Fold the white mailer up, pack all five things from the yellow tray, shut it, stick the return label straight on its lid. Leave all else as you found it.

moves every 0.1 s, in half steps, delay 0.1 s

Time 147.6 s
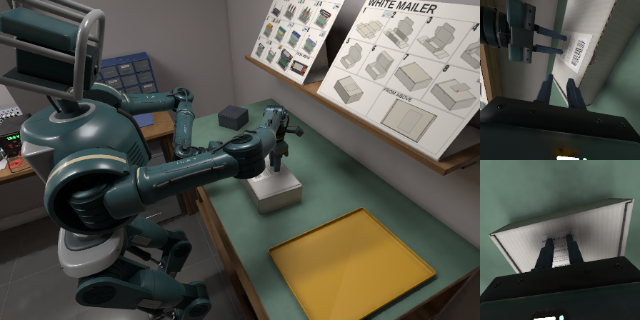C538 R520660437500600500536500407025e498592367 L491648447585539534464592486034e429610500

R485482495 L492474601494500519505e414442583
R468482489 L494472599493500523500e410438572
R454494484 L496472600490500524506e407442559
R464516486 L496476600490500524500e407450547
R481528492 L498476602490500524505e414454538
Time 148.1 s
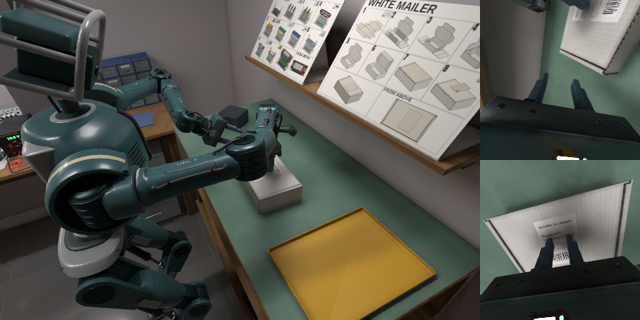C538 R512659434500600500536500407025e499589362 L488640476574560530444580478049e405596517

R493524496 L498474602492500525500
L497476594493500523500
L499486559495500515500
R496510499
R491496496 L502500502
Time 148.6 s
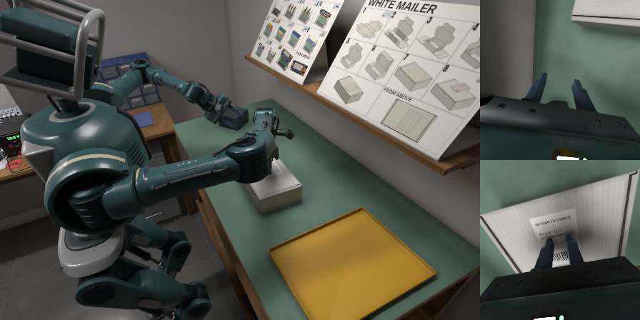C538 R512660434501600500536500407025e499590362 L488636491566571526434571474050e392590521

R481482494
R466480488
R453494483
R462518485e503500486
R481530492e501504496
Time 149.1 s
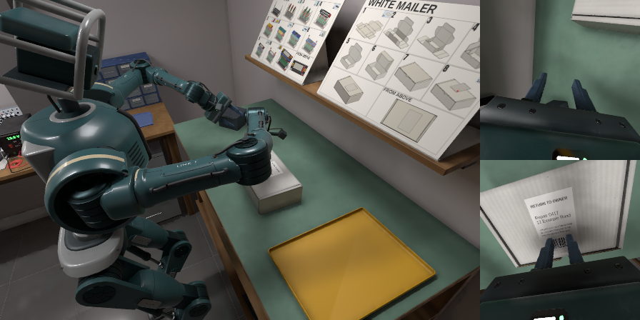C538 R504659431500600500536500407025e500588358 L488636491566571526434571474050e392590521

R493522496
hold
hold
hold
hold
R498480500
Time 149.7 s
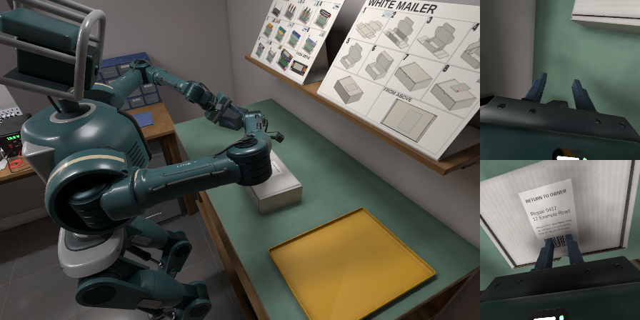C538 R504660431501600500536500407025e500588358 L488636491566571526434571474050e392590521

R503450497499500504505 L500500500
R517424489
R528424476500500500515
R541428464
R549434456500500500511e501468461
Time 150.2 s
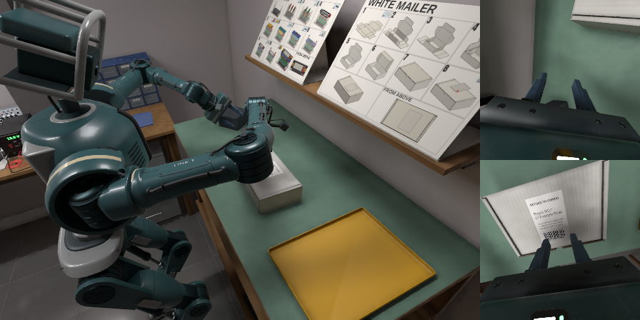C538 R510642425500600500536500407045e501581352 L488636491566571526434571474050e392590521

R554438453e499470459
R549442456e498474465
R531462472
hold
R500500498
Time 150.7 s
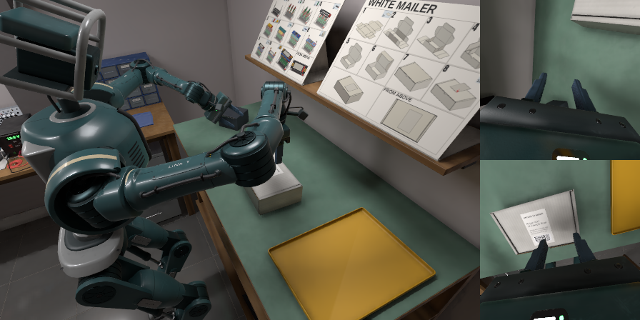C538 R518633418500600500536500407050e500576345 L488636491565571526434571474050e392590521

hold
hold
hold
hold
hold
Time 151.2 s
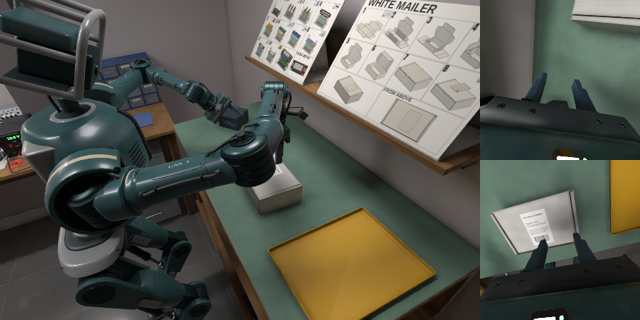C538 R518633418500600500536500407050e500576345 L488636491565571526434571474050e392590521

hold
hold
hold
hold
hold
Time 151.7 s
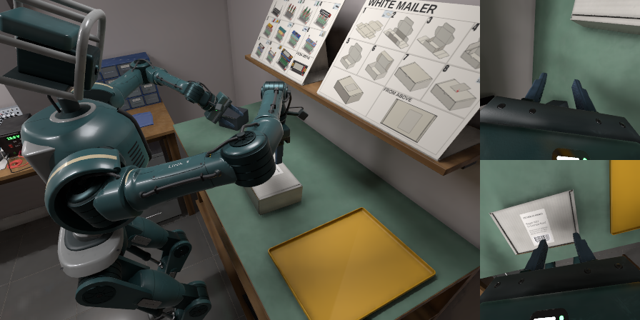C538 R518633418500600500536500407050e500576345 L488636491565571526434571474050e392590521

done
